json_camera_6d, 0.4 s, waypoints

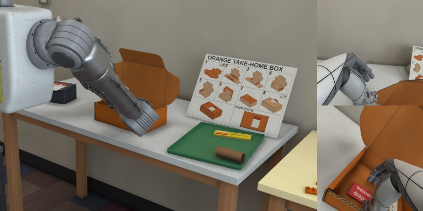R -173 24 1822, -5 96 29, 59 -21 78, 47, tips 13 19 134, 24 82 135, 6 83 135, -11 83 132. L -243 -215 1924, 61 79 -7, -41 24 -88, 33, tips 15 -26 134, 25 -75 135, 7 -76 135, -11 -77 132. Base. Camera 1394, 4 -95 -31
{"right": {"position": [-0.173, 0.024, 1.822], "rotation": [-0.809, -0.207, 0.550, 0.586, -0.209, 0.783], "gripper": 0.047, "thumb": [0.013, 0.019, 0.134], "index": [0.024, 0.082, 0.135], "middle": [0.006, 0.083, 0.135], "ring": [-0.011, 0.083, 0.132]}, "left": {"position": [-0.243, -0.215, 1.924], "rotation": [0.681, -0.563, -0.469, -0.411, 0.236, -0.880], "gripper": 0.033, "thumb": [0.015, -0.026, 0.134], "index": [0.025, -0.075, 0.135], "middle": [0.007, -0.076, 0.135], "ring": [-0.011, -0.077, 0.132]}, "base": [0.000, 0.000, 0.000]}

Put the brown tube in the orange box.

{"right": {"position": [-0.160, -0.030, 1.797], "rotation": [-0.809, -0.210, 0.549, 0.586, -0.219, 0.780], "gripper": 0.049, "thumb": [0.013, 0.018, 0.134], "index": [0.024, 0.083, 0.135], "middle": [0.006, 0.083, 0.135], "ring": [-0.011, 0.084, 0.132]}, "left": {"position": [-0.243, -0.216, 1.924], "rotation": [0.681, -0.562, -0.469, -0.411, 0.236, -0.880], "gripper": 0.033, "thumb": [0.014, -0.026, 0.134], "index": [0.025, -0.075, 0.135], "middle": [0.006, -0.075, 0.135], "ring": [-0.011, -0.077, 0.132]}, "base": [0.000, 0.000, 0.000]}
